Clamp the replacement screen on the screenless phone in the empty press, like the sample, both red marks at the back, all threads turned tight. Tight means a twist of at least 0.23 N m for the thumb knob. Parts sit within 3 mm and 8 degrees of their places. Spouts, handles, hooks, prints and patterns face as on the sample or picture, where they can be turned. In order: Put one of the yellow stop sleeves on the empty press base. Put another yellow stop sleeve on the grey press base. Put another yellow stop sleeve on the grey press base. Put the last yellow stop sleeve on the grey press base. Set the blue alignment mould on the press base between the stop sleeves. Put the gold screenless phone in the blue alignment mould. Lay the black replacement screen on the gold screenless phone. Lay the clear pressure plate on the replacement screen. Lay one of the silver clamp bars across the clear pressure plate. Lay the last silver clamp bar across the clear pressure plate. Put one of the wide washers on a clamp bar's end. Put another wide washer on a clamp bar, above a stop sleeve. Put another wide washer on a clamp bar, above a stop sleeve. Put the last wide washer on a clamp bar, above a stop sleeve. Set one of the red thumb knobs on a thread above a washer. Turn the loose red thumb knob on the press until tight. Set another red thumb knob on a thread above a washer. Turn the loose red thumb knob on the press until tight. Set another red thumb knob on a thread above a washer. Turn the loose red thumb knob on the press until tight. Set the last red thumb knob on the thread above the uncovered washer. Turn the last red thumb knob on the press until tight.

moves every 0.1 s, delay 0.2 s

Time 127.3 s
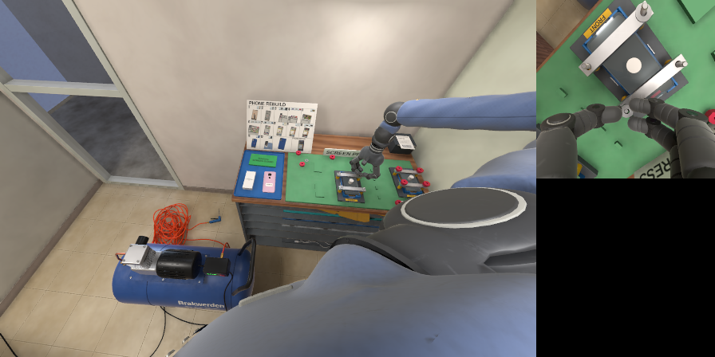C552 R619704414500600500436500577008t500483658i515514660m485514660e665558335 E472552

hold
R499502499
R499505499
R500505499
R500503499i500499499m500499499
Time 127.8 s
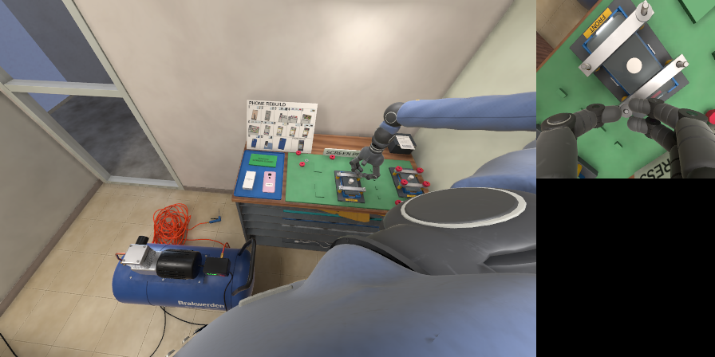C552 R619705414500600500436500577008t500483660i515513660m485513660e665559336 E472552

Rt500501500i500499500m500499500
Rt500499500i500501500m500501500
Rt500497500i500502500m500502500
Rt500496500i500504500m500504500
Rt500495500i500505500m500505500
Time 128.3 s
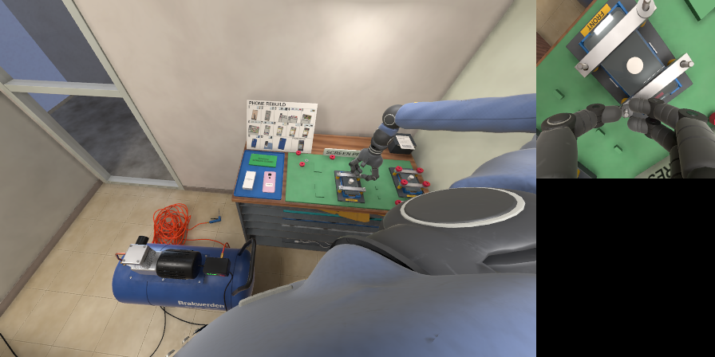C552 R619707414500600500436500577008t500483659i515514660m485514660e665560336 E472552

Rt500495501
hold
Rt500497501
hold
hold
Rt500501500
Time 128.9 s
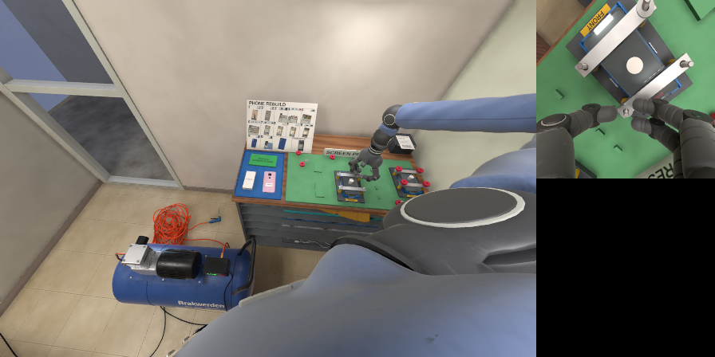C552 R619707414500600500436500577021t500476660i515519660m485519660e665560336 E472552

Rt500502499i500501500
R499497499m500501500
R499492499t500502499
R498486500500502499500
R491483503500504499500
R482482508500505500500
R472486514500507500500
